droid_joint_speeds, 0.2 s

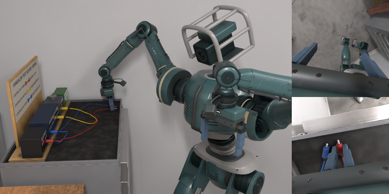R joints 11 139 -71 106 143 -51 169, 132 -600 13, -11 8 -99, 57 82 0, 13. L joints 153 57 -123 109 -53 101 -133, 355 278 233, 0 0 -100, 0 -100 0, 110. Torso joints 394. Base. Camera 1070 792 696, -60 -72 -35, -76 65 -1

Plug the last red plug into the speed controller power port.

[0.00, -0.01, 0.00, 0.00, 0.00, 0.01, 0.00, 1.00, 0.00, 0.00, 0.00, 0.00, 0.00, 0.00, 0.00, 0.00, 0.000, 0.000, 0.000, 0.00]
